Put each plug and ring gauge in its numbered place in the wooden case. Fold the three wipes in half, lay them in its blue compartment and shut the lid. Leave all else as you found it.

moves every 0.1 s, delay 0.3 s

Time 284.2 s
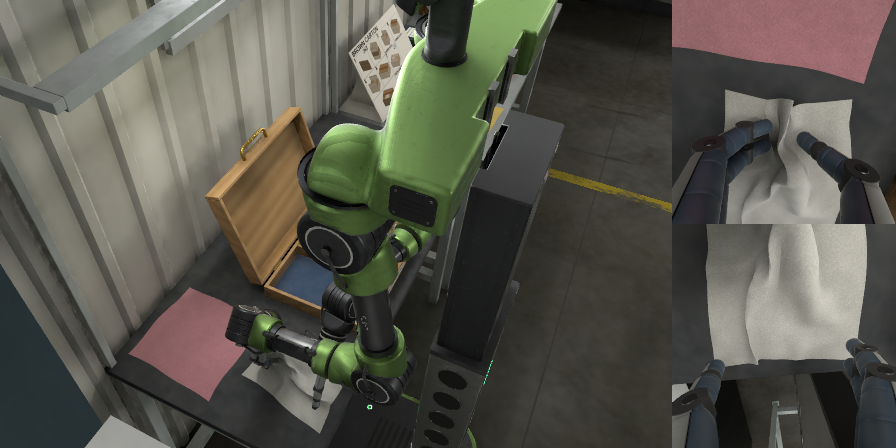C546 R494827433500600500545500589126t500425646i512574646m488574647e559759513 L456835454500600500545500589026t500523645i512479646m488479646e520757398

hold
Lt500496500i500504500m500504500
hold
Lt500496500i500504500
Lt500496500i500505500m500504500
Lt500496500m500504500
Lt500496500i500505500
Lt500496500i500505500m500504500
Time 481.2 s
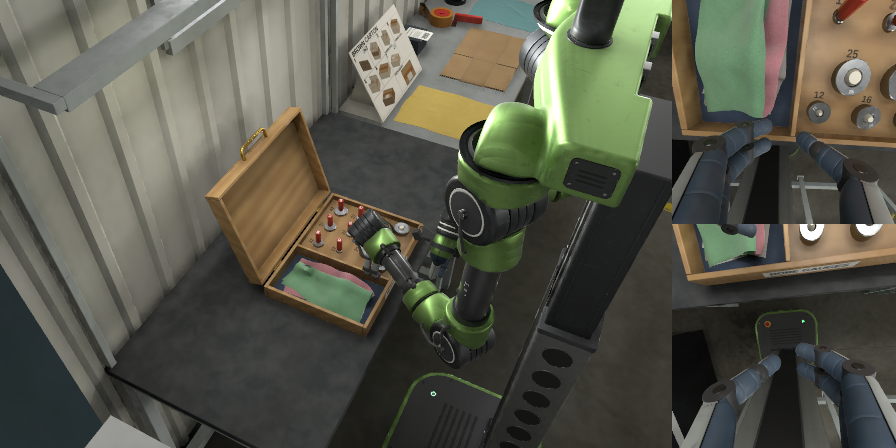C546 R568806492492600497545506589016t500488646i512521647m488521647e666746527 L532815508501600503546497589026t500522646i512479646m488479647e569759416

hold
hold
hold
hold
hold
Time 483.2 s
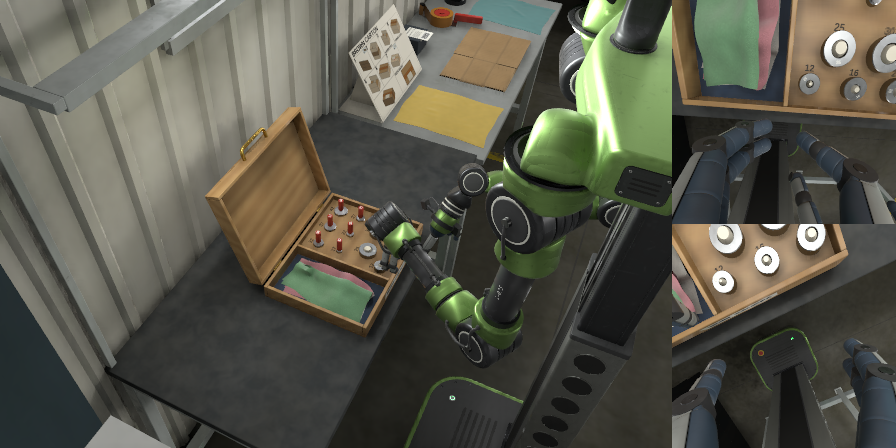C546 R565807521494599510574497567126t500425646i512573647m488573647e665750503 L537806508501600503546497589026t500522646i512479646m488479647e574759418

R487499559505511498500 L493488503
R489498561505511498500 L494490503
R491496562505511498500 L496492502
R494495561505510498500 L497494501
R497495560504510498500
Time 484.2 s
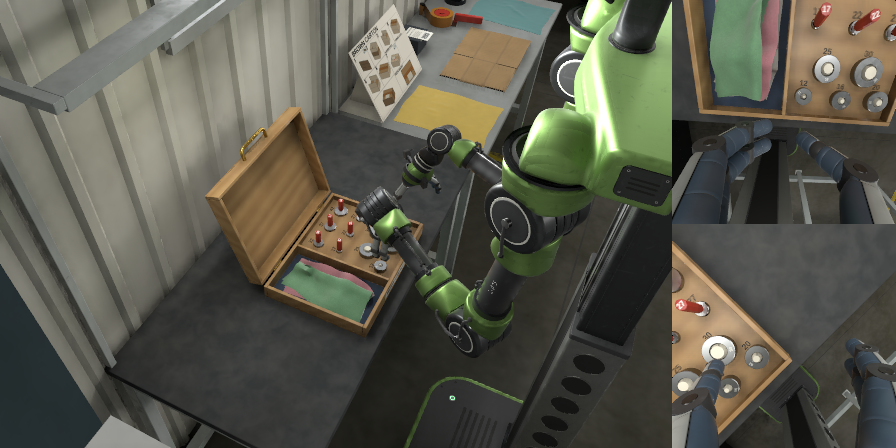C546 R556806573505597523592487537126t500425646i512574646m488574646e631759509 L531798511501600503546497589026t500522646i512479646m488479647e570759424

R520492554502510498500
R524492552502510498500 L501499499
R527492549502510498500
R529493546502510499500
R530493542501510499500
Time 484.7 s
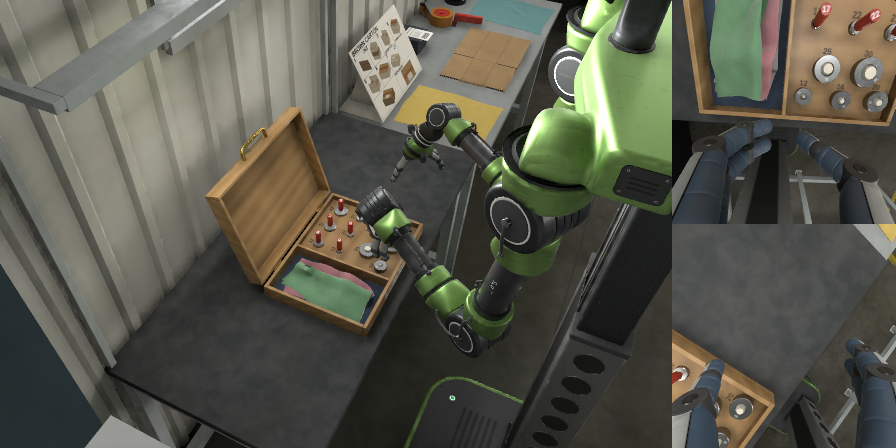C546 R561803596510597524596484525126t500425646i512574646m488574646e623759518 L531798511501600503546497589026t500522646i512479646m488479647e570759424

R532494539501510499500
R533495535501509499500
R534495532501509499500
R535496528501509499500
R534496525501508499500
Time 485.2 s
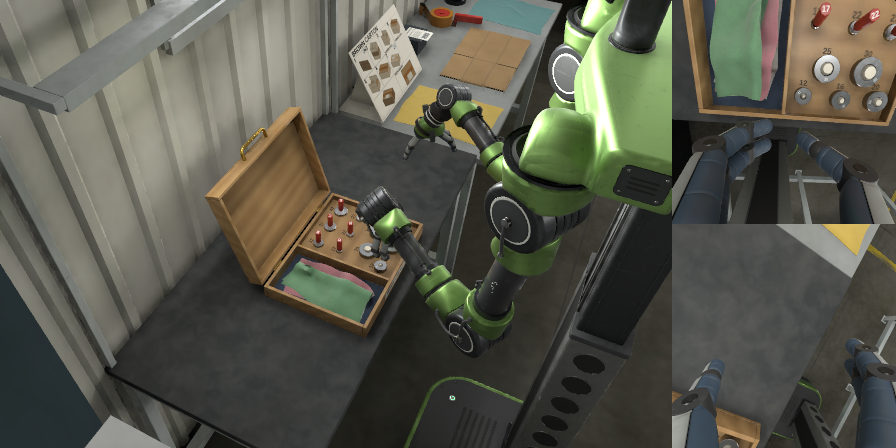C546 R573801616515596524598483510126t500425646i512574646m488574646e619758528 L531798511501600503546497589026t500522646i512479646m488479647e570759424

R532497521500507499500
R527497517500506499500
R518497510
R509498504
hold
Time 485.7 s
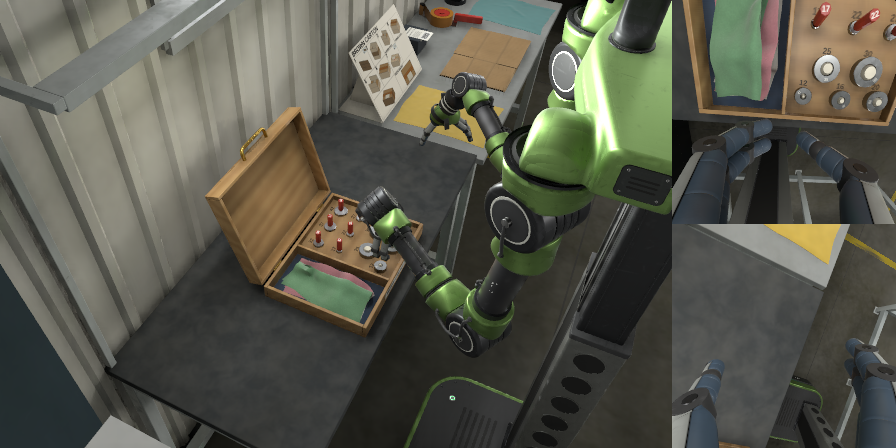C546 R587799628518596522598482498126t500425646i512574646m488574646e620757534 L531798511501600503546497589026t500522646i512479646m488479647e570759424

hold
hold
hold
hold
R500498498500501500500
R499498498
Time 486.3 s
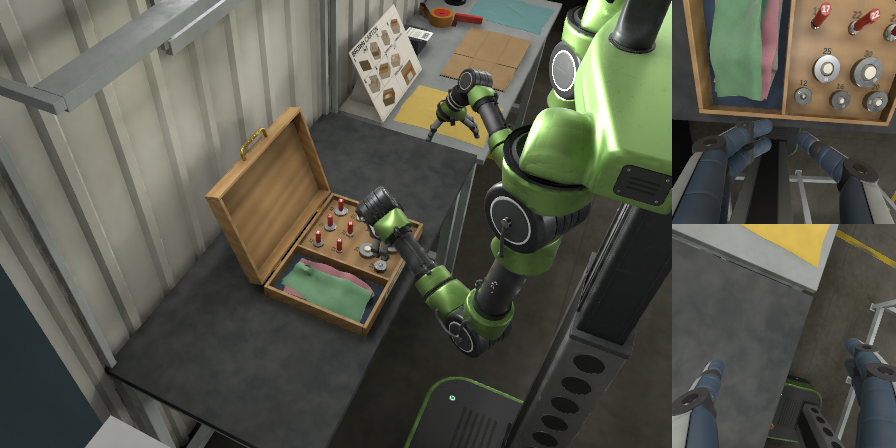C546 R592799631520596521598481495126t500425646i512574646m488574646e620757536 L531798511501600503546497589026t500522646i512479646m488479647e570759424

hold
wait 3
L500499502501500500500
L499496508504500500500
L496492518508501501500
L493486530514501502500
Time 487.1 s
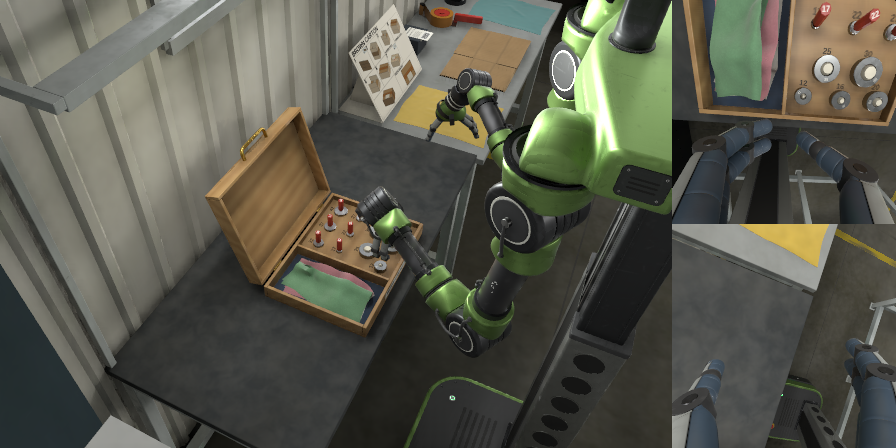C546 R591799631520596521598481494126t500425646i512574646m488574646e620757536 L531798511501600503546497589026t500522646i512479646m488479647e570759424

L490480542519501502500
L486472552524500503500
L482463560528499503500
L477452567532497504500
L472441571536494504500
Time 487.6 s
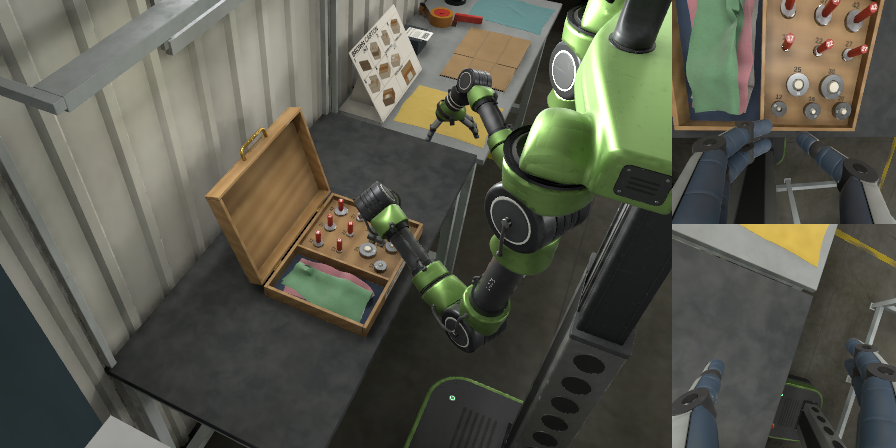C546 R591799631520596521598481494126t500425646i512574646m488574646e620757536 L528792526500597523547480586026t500522646i512479646m488479647e568758428

L465430571538491504500
L458420568540487504500
L449412561540483504500
L440407552540478503500
L432407540538474500500
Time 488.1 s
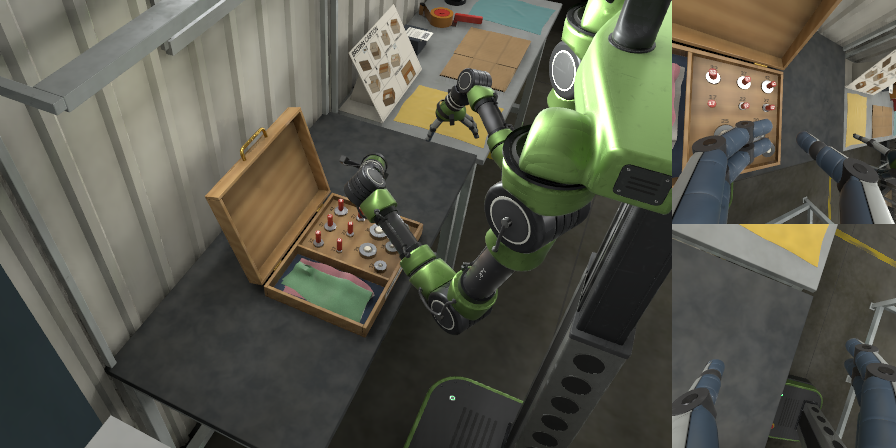C546 R591799631520596521598481494126t500425646i512574646m488574646e620757536 L515767557491574566542443570026t500522646i512479646m488479647e561756438

L425411527534470498500
L419420515530467494500
L417432504525464491500
L417447494519463487500
L422463487512463483500
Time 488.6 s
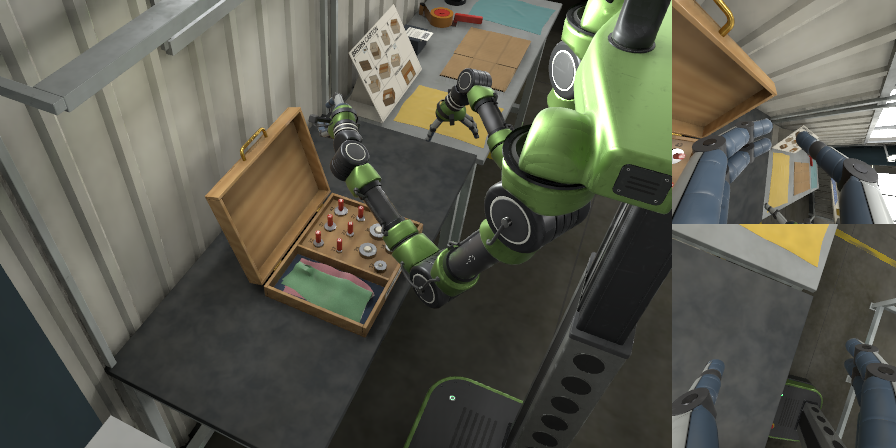C546 R591799631520596521598481494126t500425646i512574646m488574646e620757536 L490732574465537586523414546026t500522646i512479646m488479647e554751448

L430478482507465480500
L441492480501468476500
L453504480496472474500
L466514482492476472500
L479520485489481472500
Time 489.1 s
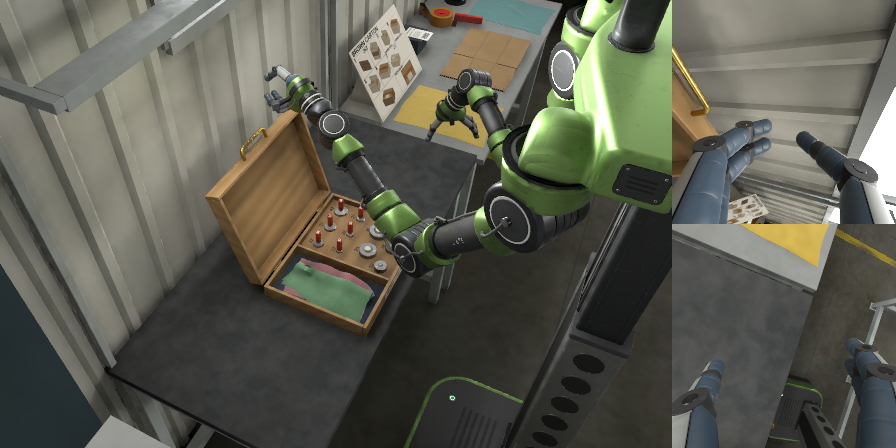C546 R591799631520596521598481494126t500425646i512574646m488574646e620757536 L455714572432531566484405527026t500522646i512479646m488479647e544742461

L491522487486486472500
L501521490485490473500
L508519491485494475500
L513516493486497478500
L516512493487499480500
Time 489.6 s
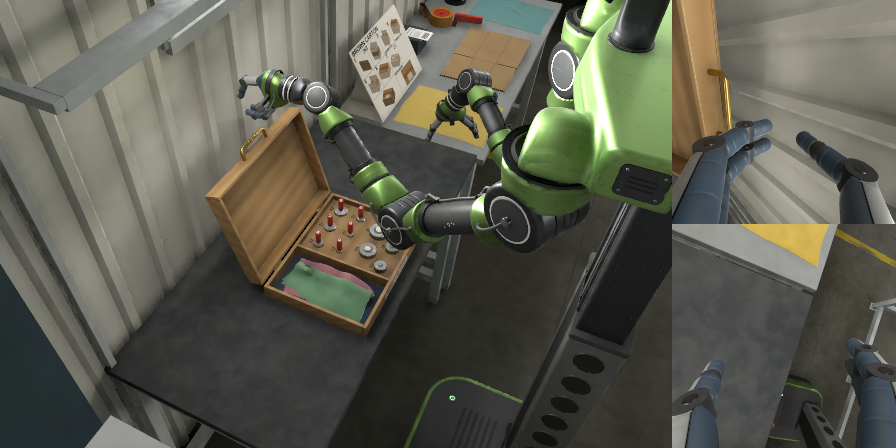C546 R591799631520596521598481494126t500425646i512574646m488574646e620757536 L443722565434565539441424528026t500522646i512479646m488479647e537731471

L516509494489501483500
L515506495491502486500
L512504496494502490500
L508501497496501493500
hold
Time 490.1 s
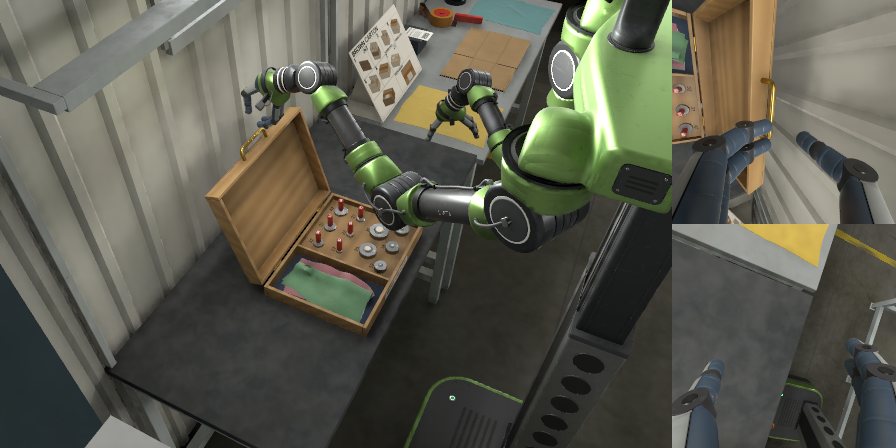C546 R591799631520596521598481494126t500425646i512574646m488574646e620757536 L449729563456587522421451538026t500522646i512479646m488479647e533723477

L502499498
hold
hold
hold
hold
hold
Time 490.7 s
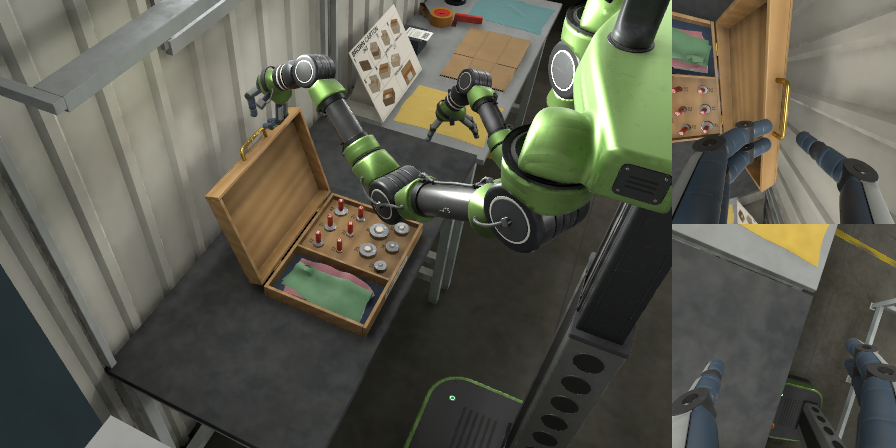C546 R591799631520596521598481494126t500425646i512574646m488574646e620757536 L452730562464591518418459541026t500522646i512479646m488479647e532720479

L500499497
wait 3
L501499498t500498500i500503500m500503499
L500501498t500496499m500504499
L500503499t500498500i500502500m500502500
L499505499t500495498i500503499m500504499
L498505499t500500501i500501500m500499500
L498505499t500501500i500500501
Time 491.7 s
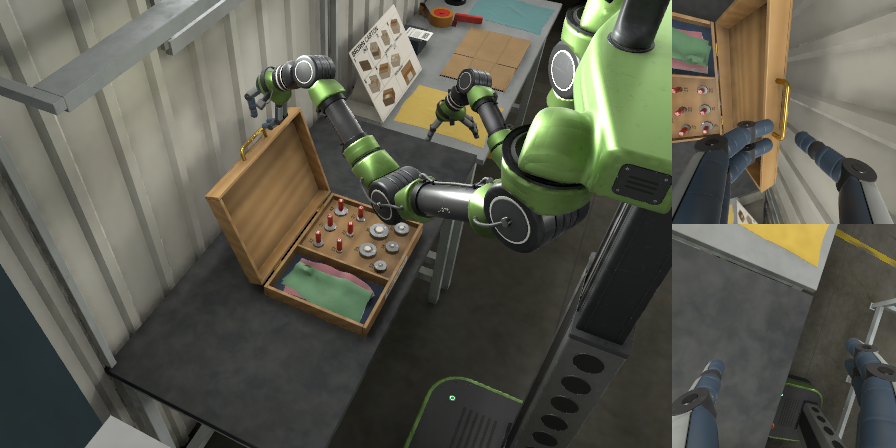C546 R591799631520596521598481494126t500425646i512574646m488574646e620757536 L452730562464591518418459541021t500520645i512481646m488481646e532720479

L498506499t500502501i500499501m500499501
L498506500
L498506500
L498505500
L498505499
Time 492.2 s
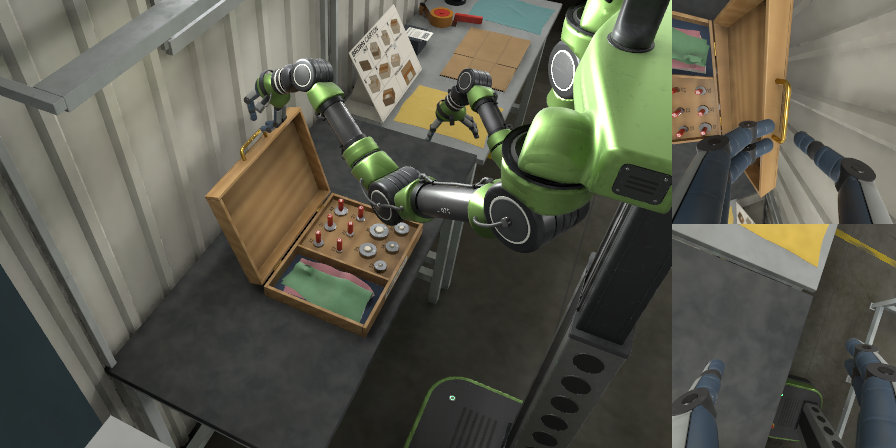C546 R591799631520596521598481494126t500425646i512574646m488574646e620757536 L451733562464591518418459541021t500519645i512482647m488481647e532720478

L498506499
L498506499
L498506499
L498505499
L498506499
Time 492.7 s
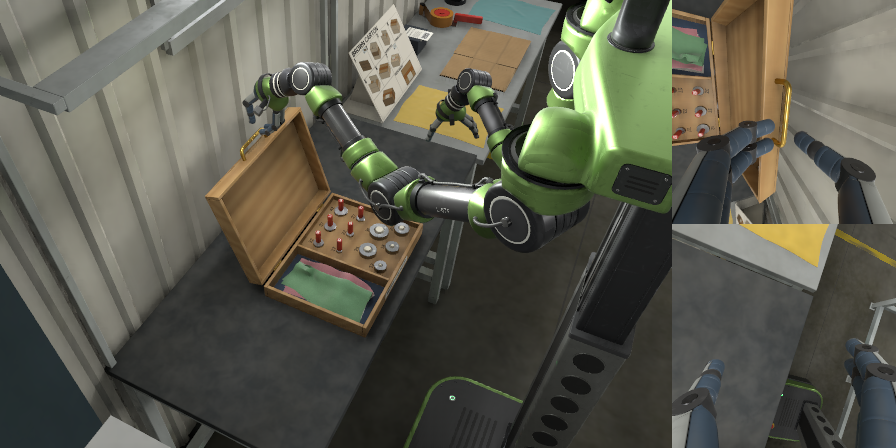C546 R591799631520596521598481494126t500425646i512574646m488574646e620757536 L449736563464591518418459541021t500520646i512482647m488482647e532720478

L498506499
L498506500
L498505500
L498505500
L498506499
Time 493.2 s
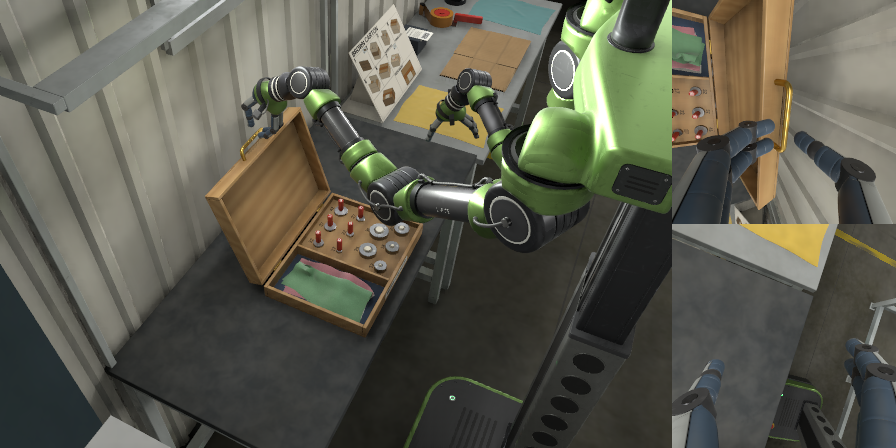C546 R591799631520596521598481494126t500425646i512574646m488574646e620757536 L448739564464591518418459541021t500520646i512481647m488482647e531720478

L498506499
L498506499
L498506499
L498505499
L498505500
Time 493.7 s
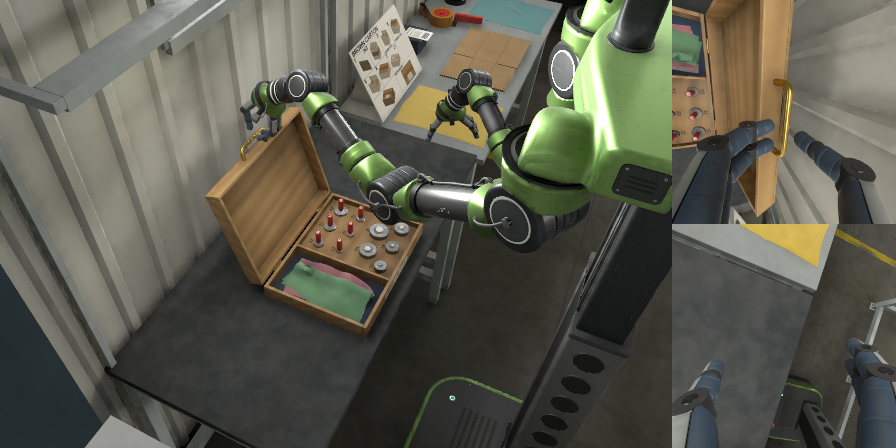C546 R591799631520596521598481494126t500425646i512574646m488574646e620757536 L447741564464591518418459541021t500520646i512482647m488482647e531720478

L498505500
L498506500
L498505499
L498505499
L498505499
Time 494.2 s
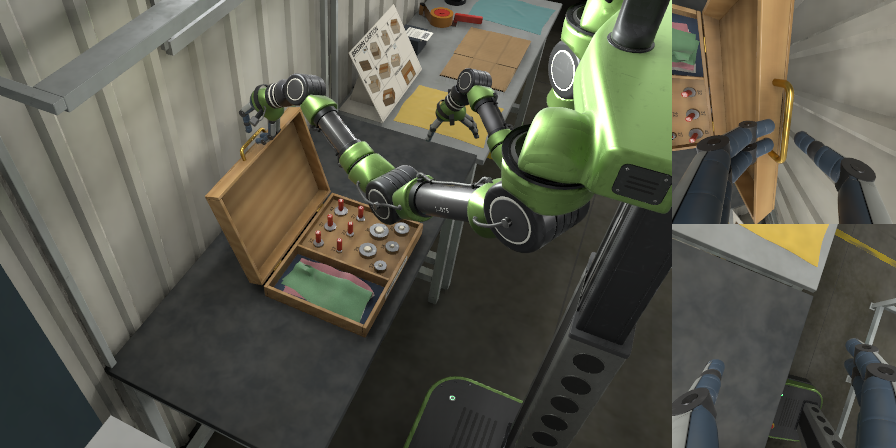C546 R591799631520596521598481494126t500425646i512574646m488574646e620757536 L446744565464591518418459541021t500520646i512482647m488482647e531719478

L498506500
L498505500
L498506500
L498505499
L499505499
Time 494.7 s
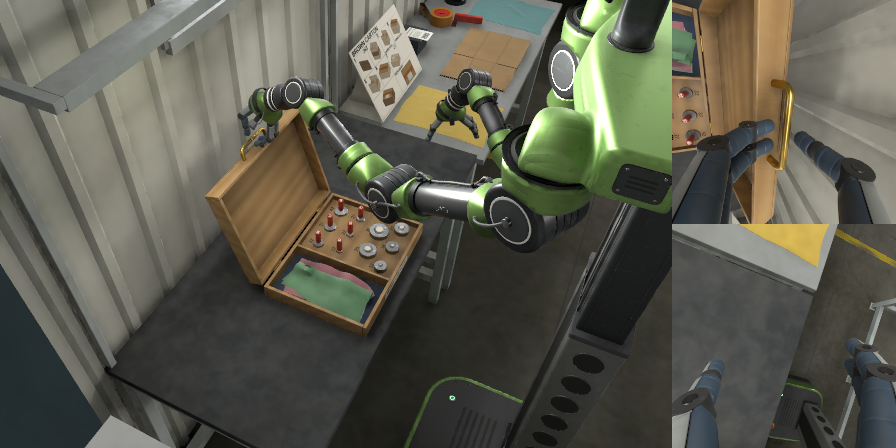C546 R591799631520596521598481494126t500425646i512574646m488574646e620757536 L445747565464591518418459541021t500520646i512482647m488482647e530718479

L499504499
L499503499
hold
L500501498
hold
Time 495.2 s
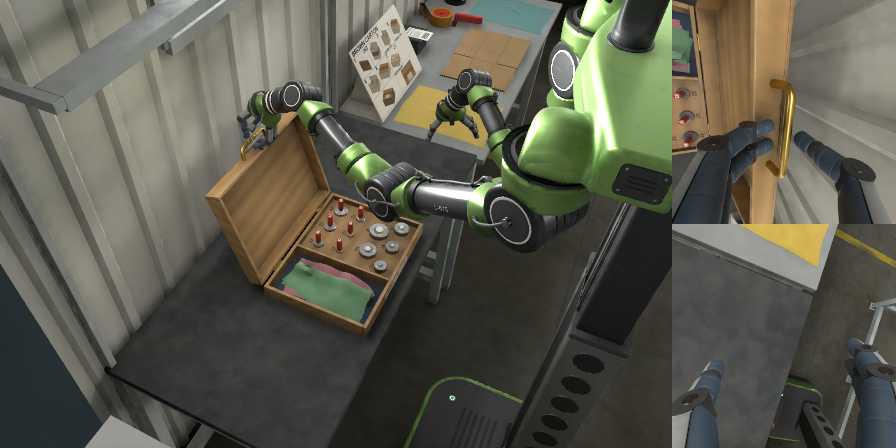C546 R591799631520596521598481494126t500425646i512574646m488574646e620757536 L444750566464591518418459541021t500520646i512482647m488482647e529718479

hold
hold
Lt500497500i500503500m500504500
Lt500495500i500506500m500506500
Lt500495500m500506500
Lt500495500i500506500m500506500
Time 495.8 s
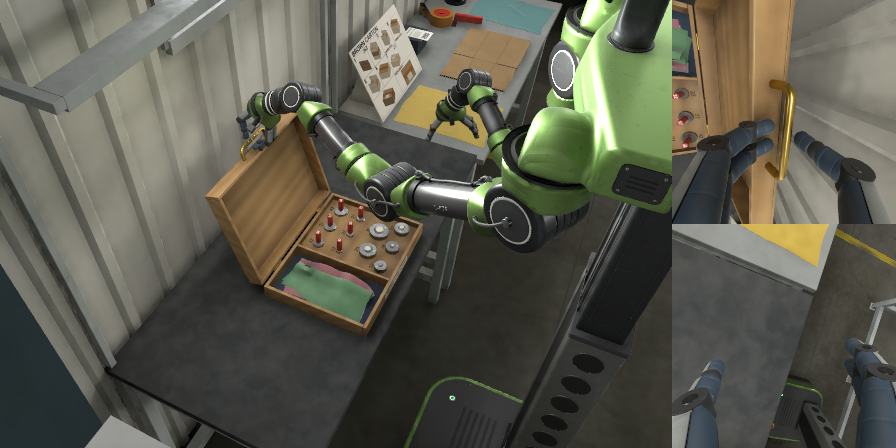C546 R591799631520596521598481494126t500425646i512574646m488574646e620757535 L444750566464591518418459541020t500519646i512482647m488482647e529718479

Lt500495500i500506500m500506500
Lt500499500i500506500m500506500
Li500506499m500507499
L501499498t500496499i500502499m500503499
Lt500490496i500505497m500506497
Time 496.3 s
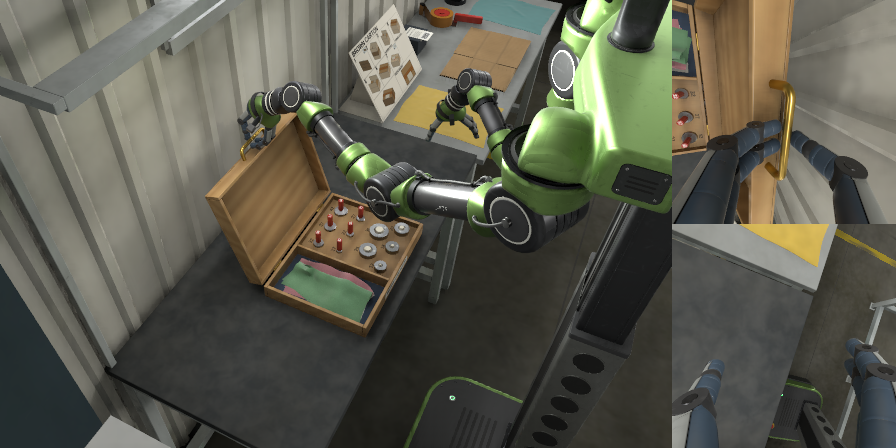C546 R591799631520596521598481494126t500425646i512574646m488574646e620757536 L443750566464591518418459541007t500514646i512489647m488490647e529717479

L500498499t500484493i500509496m500509495
Lt500483492i500511495m500512494
hold
hold
Lt500486494i500511495
Lm500512494
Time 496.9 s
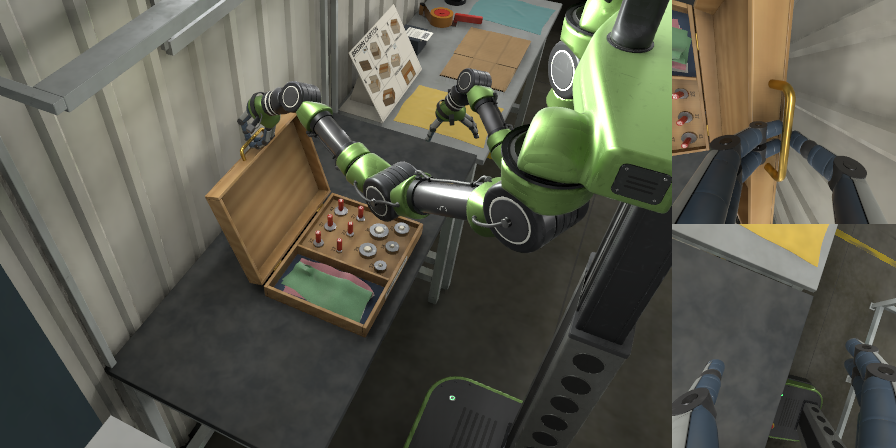C546 R591799631520596521598481494126t500425646i512574646m488574646e620757536 L443750566464591518418460541003t500512645i512492647m488492647e529717479

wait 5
L506495495501500501500
L511493493501501502500
L517491490501501503500
L520490488501500503500
L523490487502500503500
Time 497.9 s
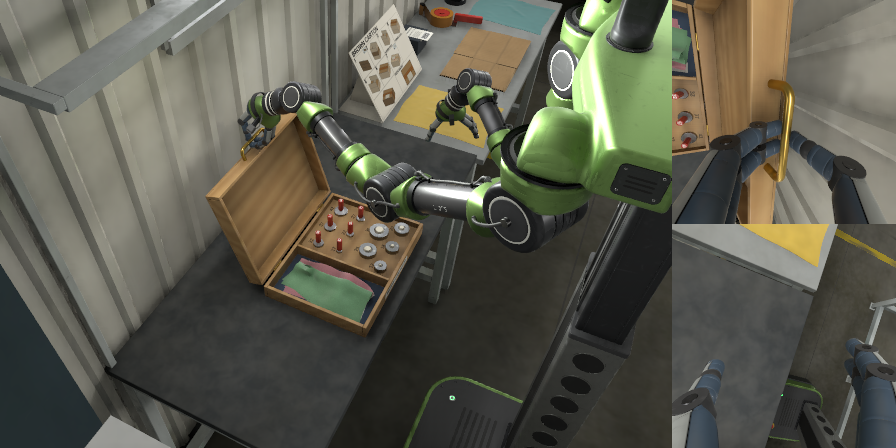C546 R591799631520596521598481494126t500425646i512574646m488574646e620757535 L444750566463591519419459541002t500511645i512492647m488492647e530718479

L524490486502500503500
L526491485502500504500
L528491484502500504500
L531490483502500504500
L532491482502500504500
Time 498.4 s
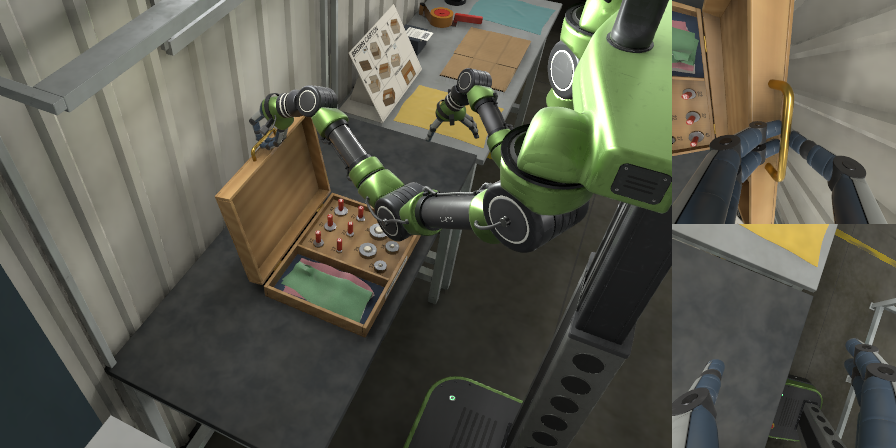C546 R591799631520596521598481494126t500425646i512574646m488574646e620757535 L452747562459589521421454541002t500511645i512492647m488492647e536727474

L534492482502500505500
L534493481503500505500
L535495480503500505500t500488495i500513494m500514494
L536496480503500505500
L536498480502499505500
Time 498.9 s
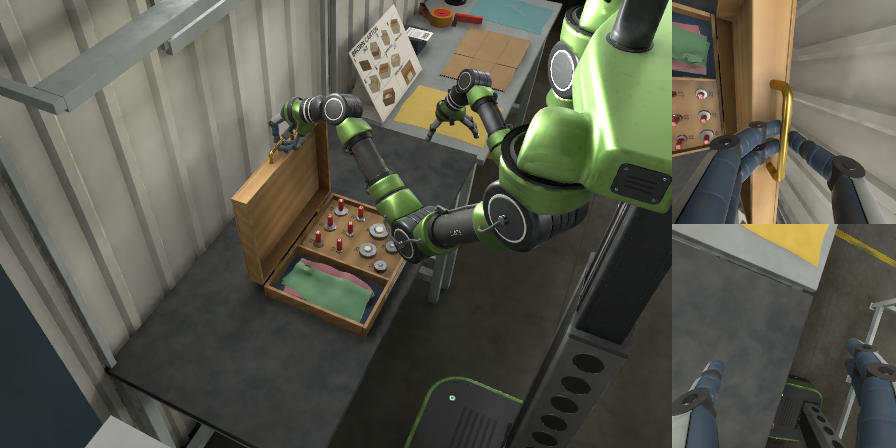C546 R591799631520596521598481494126t500425646i512574646m488574646e620757535 L466744555453585524425447539002t500510644i512491647m488491647e547740465

L536499480502500505500
L535500480502500504500
L535502480502500504500
L534503481502500504500
L533504481502500503500
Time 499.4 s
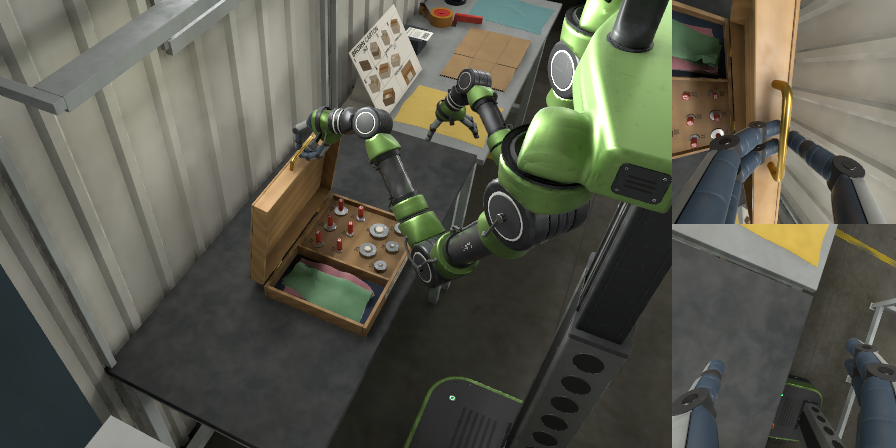C546 R591799631520596521598481494126t500425646i512574646m488574646e620757535 L479745548447581527428441537002t500510644i512491647m488491647e555747457

L532505482502500503500
L530505483t500490495i500514493m500515492
L529506484501500502500
L527506485501500502500
L525506485501500502500
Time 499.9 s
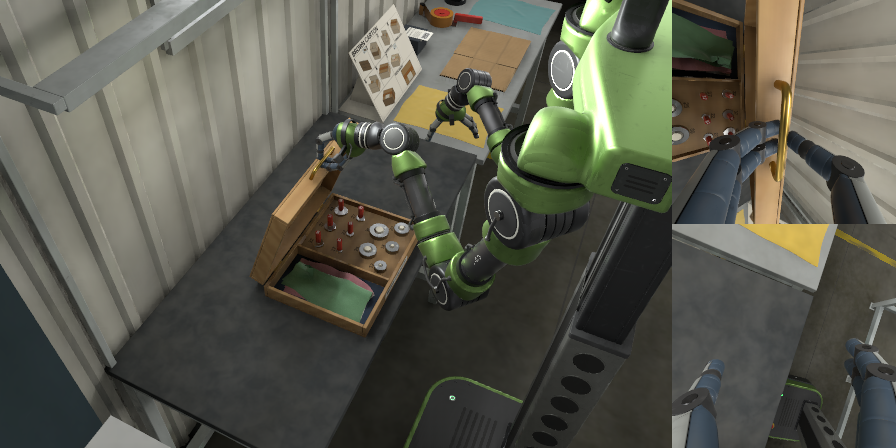C546 R591799631520596521598481494126t500425646i512574646m488574646e620757536 L493748541443577529432436535001t500509644i512491647m488491647e565754445

L523505486
L520505488501500501500t500491497
L517504489
L512501492500500501500
hold
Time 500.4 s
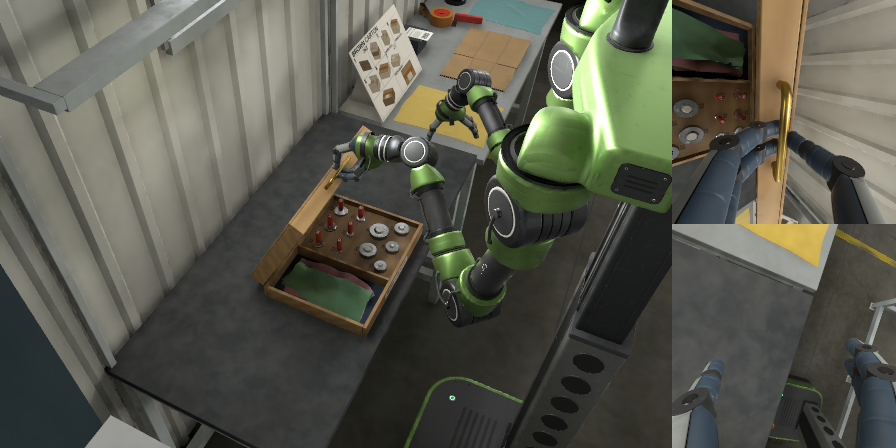C546 R591799631520596521598481494126t500425646i512574646m488574646e620757536 L502751536441575530433434534001t500509644i512491647m488491647e569757438

L504496496
hold
hold
L506499495501499500500
L510502493
L515506491501499501500
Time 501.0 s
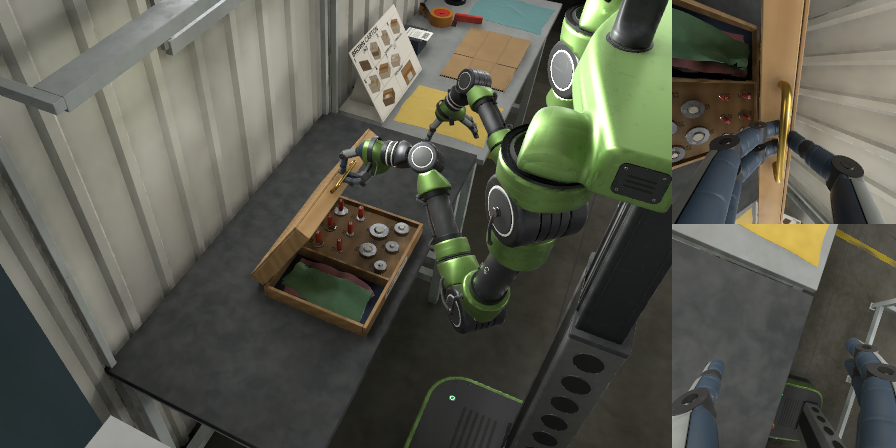C546 R591799631520596521598481494126t500425646i512574646m488574646e620757536 L505753535441574530434433534001t500509645i512491647m488491647e571757434

L518507489
L521509488
L522510487501500501500
L524512487501500502500
L525514486
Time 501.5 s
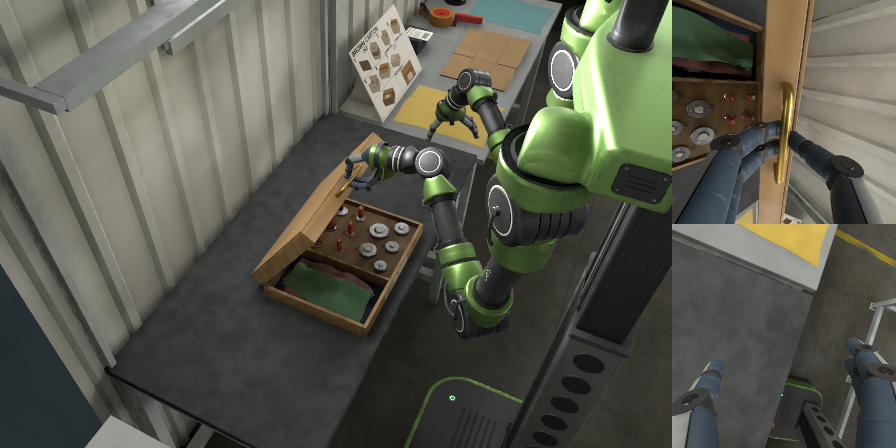C546 R591799631520596521598481494126t500425646i512574646m488574646e620757535 L509756533440574531434432533000t500509645i512493646m488492646e572758431

L526516485501500502500
L527518485
L527520485501500502500
L527521485
L526522486501500502500
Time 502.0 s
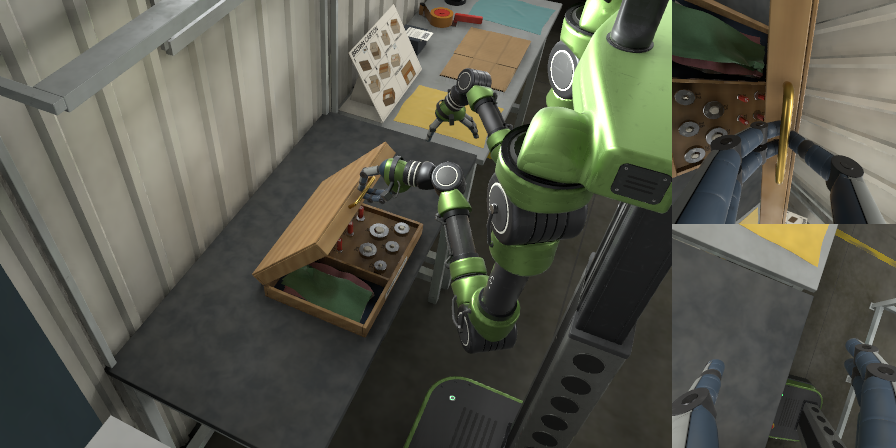C546 R591799631520596521598481494126t500425646i512574646m488574646e620757536 L518763528438572532436430532000t500509645i512493646m488493646e575759423

L525522486
L525523487
L524524487500500501500
L523524488500500501500
L521524488501500501500
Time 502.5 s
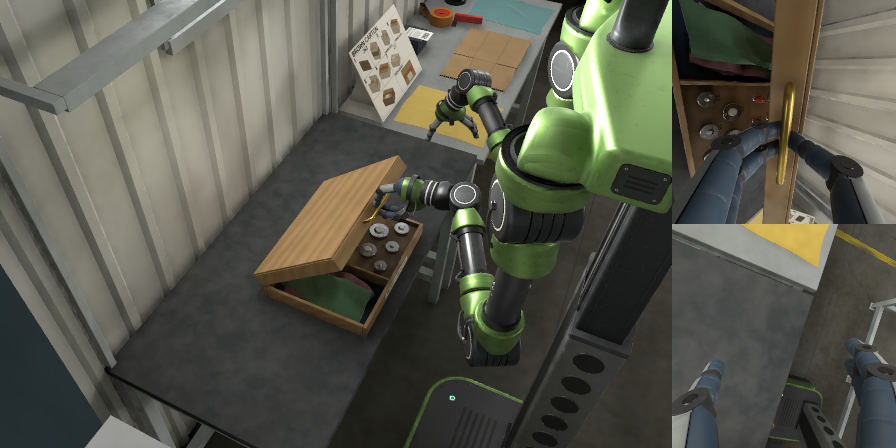C546 R591799631520596521598481494126t500425646i512574646m488574646e620757536 L527773523436570532438428531000t500509645i512494646m488494646e576759415

L520523489
L519522490t500491496i500510495m500511495
L517520491500500501500
L515519491
L514517492
